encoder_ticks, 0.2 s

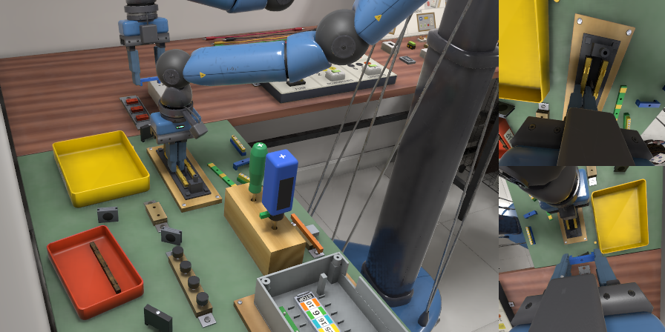R joints -3 27 79 15 -107 -90, 584 -128 185, -4 25 -97, 99 14 0, 45. L joints -25 31 48 0 -78 -57, 552 -3 37, 0 -1 -100, -99 -14 0, 7. Torso joints 787. Base. Camera 739 907 684, -30 -76 -57, -95 31 8
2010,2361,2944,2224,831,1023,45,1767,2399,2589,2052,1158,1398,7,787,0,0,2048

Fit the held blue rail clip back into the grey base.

2010,2359,2950,2225,827,1024,36,1756,2394,2610,2032,1132,1411,0,787,0,0,2048
